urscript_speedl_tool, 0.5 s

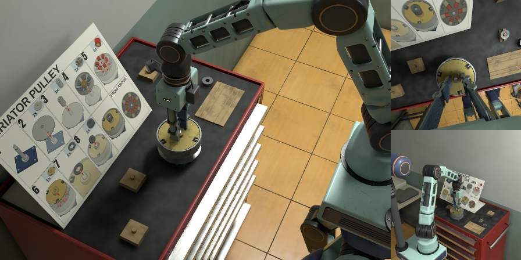R -43 987 790, 0 100 -1, 45 1 89, 29. Base. Camera 1085, 0 78 62, 100 0 0

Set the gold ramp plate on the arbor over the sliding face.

speedl(in_tool([0.000, 0.001, 0.004, 0.00, 0.01, 0.05]), a=5)
rq_move(220)
set_base([0.000, 0.000, 0.000])
